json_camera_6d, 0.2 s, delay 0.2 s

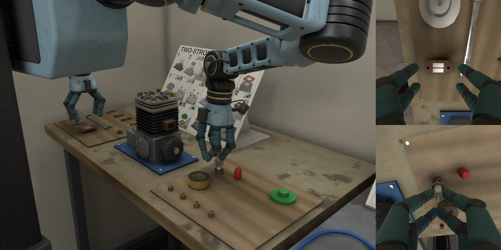R 63 73 833, -7 95 30, 52 29 -81, 7, tips 19 -12 130, 19 12 131, -19 4 131, -19 -6 131. L -340 -36 1122, 0 94 34, 76 -22 61, 64, tips 18 40 131, 19 -40 131, -19 -40 131, -19 40 131. Base. Camera 412, 0 -94 -34
{"right": {"position": [0.063, 0.073, 0.833], "rotation": [0.854, -0.096, 0.511, 0.515, 0.294, -0.805], "gripper": 0.007, "thumb": [0.019, -0.012, 0.130], "index": [0.019, 0.012, 0.131], "middle": [-0.019, 0.004, 0.131], "ring": [-0.019, -0.006, 0.131]}, "left": {"position": [-0.340, -0.036, 1.122], "rotation": [-0.649, -0.258, 0.716, 0.761, -0.224, 0.609], "gripper": 0.064, "thumb": [0.018, 0.040, 0.131], "index": [0.019, -0.040, 0.131], "middle": [-0.019, -0.040, 0.131], "ring": [-0.019, 0.040, 0.131]}, "base": [0.000, 0.000, 0.000]}

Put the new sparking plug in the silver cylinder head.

{"right": {"position": [0.054, 0.011, 0.820], "rotation": [0.582, -0.194, 0.790, 0.812, 0.198, -0.549], "gripper": 0.000, "thumb": [0.019, 0.002, 0.124], "index": [0.019, -0.011, 0.119], "middle": [-0.019, -0.019, 0.116], "ring": [-0.019, 0.016, 0.117]}, "left": {"position": [-0.340, -0.037, 1.121], "rotation": [-0.649, -0.257, 0.716, 0.761, -0.224, 0.609], "gripper": 0.064, "thumb": [0.018, 0.040, 0.131], "index": [0.019, -0.040, 0.131], "middle": [-0.019, -0.040, 0.131], "ring": [-0.019, 0.040, 0.131]}, "base": [0.000, 0.000, 0.000]}
